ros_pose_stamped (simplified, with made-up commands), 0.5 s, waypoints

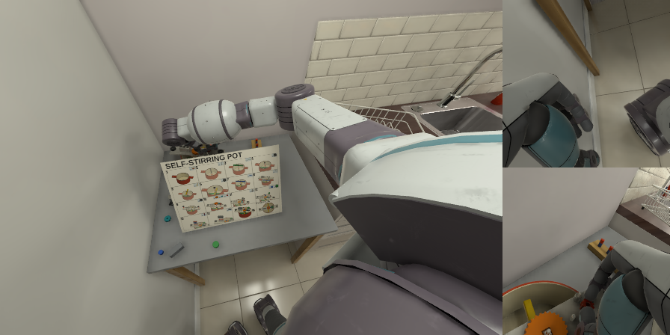R 731 -237 897, 16 -5 -99, -10 -99 3, 3, tips 25 41 133, 27 72 135, 9 56 79. L 80 221 561, -45 -1 -89, -89 0 45, 30, tips 21 -33 153, 30 -83 154, 6 -83 155. Base. Head -36 51. Camera 105 -45 1531, 51 -37 -78, -59 -81 0
right_pose: {position: {x: 0.7308, y: -0.2368, z: 0.8975}, orientation: {x: 0.995, y: -0.048, z: 0.083, w: 0.019}}
right_gripper: {position: 0.0031}
right_thumb: {thumb_x: 0.0245, thumb_y: 0.0407, thumb_z: 0.1330}
right_index: {index_x: 0.0268, index_y: 0.0725, index_z: 0.1353}
right_middle: {middle_x: 0.0090, middle_y: 0.0557, middle_z: 0.0787}
left_pose: {position: {x: 0.0795, y: 0.2214, z: 0.5614}, orientation: {x: 0.690, y: -0.686, z: -0.161, w: 0.165}}
left_gripper: {position: 0.0296}
left_thumb: {thumb_x: 0.0210, thumb_y: -0.0331, thumb_z: 0.1529}
left_index: {index_x: 0.0296, index_y: -0.0829, index_z: 0.1544}
left_middle: {middle_x: 0.0060, middle_y: -0.0833, middle_z: 0.1549}
base: {forward: 0.0000, left: 0.0000, turn_left: 0.000}
head: {pan: -0.628, tilt: 0.891}

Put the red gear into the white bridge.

right_pose: {position: {x: 0.7302, y: -0.2365, z: 0.8860}, orientation: {x: 0.996, y: -0.048, z: 0.079, w: 0.017}}
right_gripper: {position: 0.0000}
right_thumb: {thumb_x: 0.0253, thumb_y: 0.0473, thumb_z: 0.1306}
right_index: {index_x: 0.0281, index_y: 0.0656, index_z: 0.1321}
right_middle: {middle_x: 0.0090, middle_y: 0.0558, middle_z: 0.0786}
left_pose: {position: {x: 0.0794, y: 0.2214, z: 0.5613}, orientation: {x: 0.690, y: -0.686, z: -0.161, w: 0.165}}
left_gripper: {position: 0.0298}
left_thumb: {thumb_x: 0.0210, thumb_y: -0.0329, thumb_z: 0.1530}
left_index: {index_x: 0.0296, index_y: -0.0836, index_z: 0.1546}
left_middle: {middle_x: 0.0060, middle_y: -0.0831, middle_z: 0.1553}
